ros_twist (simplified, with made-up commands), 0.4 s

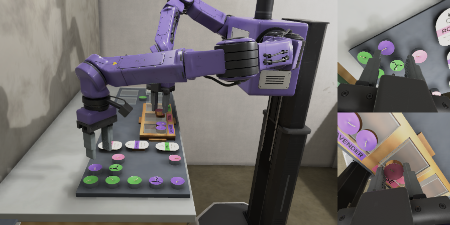R 420 47 74, 0 0 -100, 84 -54 0, 35. L 603 375 75, 0 -1 -100, -64 -76 1, 46. Base. Camera 493 1081 454, -10 -93 -36, -100 9 4

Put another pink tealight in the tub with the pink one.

right_twist: {linear: {x: 0.000, y: 0.000, z: 0.000}, angular: {x: 0.00, y: 0.00, z: 0.00}}
right_gripper: {position: 0.032}
left_twist: {linear: {x: 0.007, y: 0.009, z: -0.024}, angular: {x: 0.00, y: 0.00, z: 0.00}}
left_gripper: {position: 0.046}
cmd_vel: {linear: {x: 0.000, y: 0.000}, angular: {z: 0.000}}
